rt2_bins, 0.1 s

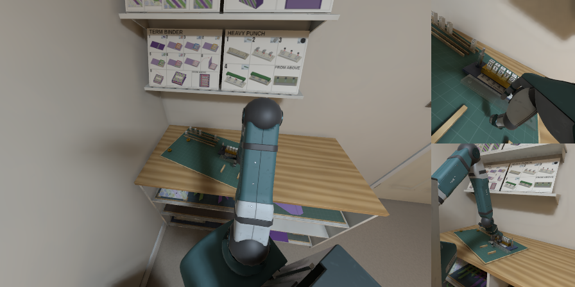R 462 -273 41, 19 11 -98, 61 -79 3, 26, tips 15 19 124, 15 75 125, 7 44 74. Base. Head -30 43. Camera 12 132 770, 63 -36 -69, -50 -87 0

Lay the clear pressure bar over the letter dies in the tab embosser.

0 124 123 130 126 129 128 188 128 128 128 128 128 128 128 128 128 128 128 128 128 128
